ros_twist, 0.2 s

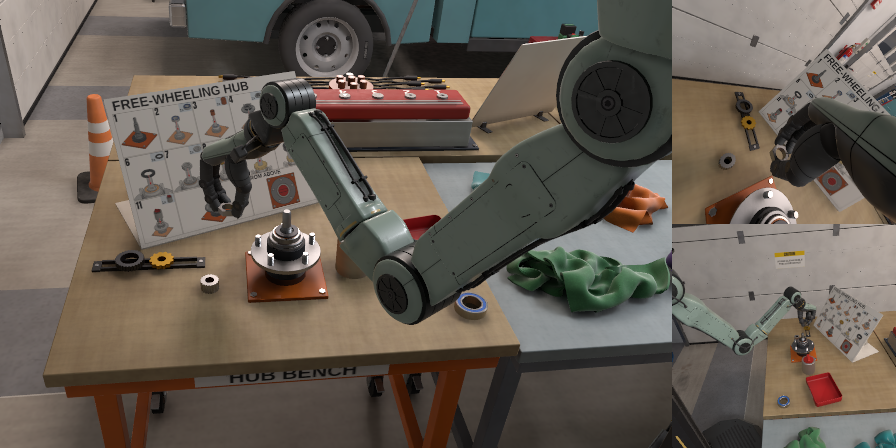R 711 10 151, -1 0 -100, 99 16 -1, 22, tips 20 33 148, 31 75 150, 8 73 149, -14 51 68. Camera -103 557 774, 58 -59 -56, -68 -73 7

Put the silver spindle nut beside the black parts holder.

twist: {linear: {x: 0.062, y: 0.051, z: -0.051}, angular: {x: -0.01, y: 0.00, z: -0.64}}
gripper: {position: 0.007}
thumb: {thumb_x: 0.000, thumb_y: 0.000, thumb_z: 0.000}
index: {index_x: 0.000, index_y: 0.000, index_z: 0.000}
middle: {middle_x: 0.000, middle_y: 0.000, middle_z: 0.000}
ring: {ring_x: 0.000, ring_y: 0.000, ring_z: 0.000}
